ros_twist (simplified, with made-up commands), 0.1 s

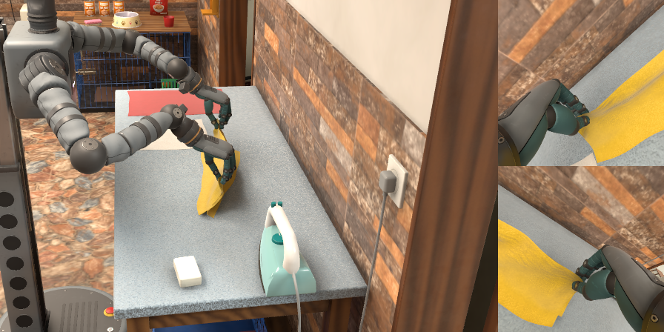R 502 -248 892, 15 -1 -99, 98 -12 15, 0, tips 16 37 125, 22 51 126, 7 50 127, -12 46 122, -27 49 109. L 544 92 892, 15 0 -99, -98 12 -15, 0, tips 15 -36 125, 20 -50 126, 5 -49 125, -13 -47 122, -28 -49 109. Camera 271 -1710 1684, 18 87 -46, 98 -18 4

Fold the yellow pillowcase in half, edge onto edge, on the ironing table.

right_twist: {linear: {x: 0.165, y: -0.044, z: 0.060}, angular: {x: -0.04, y: -0.14, z: 0.36}}
right_gripper: {position: 0.000}
right_thumb: {thumb_x: 0.000, thumb_y: 0.000, thumb_z: 0.000}
right_index: {index_x: 0.000, index_y: 0.000, index_z: 0.000}
right_middle: {middle_x: 0.000, middle_y: 0.000, middle_z: 0.000}
right_ring: {ring_x: 0.000, ring_y: 0.000, ring_z: 0.000}
right_little: {little_x: 0.000, little_y: 0.000, little_z: 0.000}
left_twist: {linear: {x: 0.034, y: -0.029, z: 0.063}, angular: {x: -0.04, y: -0.16, z: 0.35}}
left_gripper: {position: 0.000}
left_thumb: {thumb_x: 0.000, thumb_y: 0.000, thumb_z: 0.000}
left_index: {index_x: 0.000, index_y: 0.000, index_z: 0.000}
left_middle: {middle_x: 0.000, middle_y: 0.000, middle_z: 0.000}
left_ring: {ring_x: 0.000, ring_y: 0.000, ring_z: 0.000}
left_little: {little_x: 0.000, little_y: 0.000, little_z: 0.000}
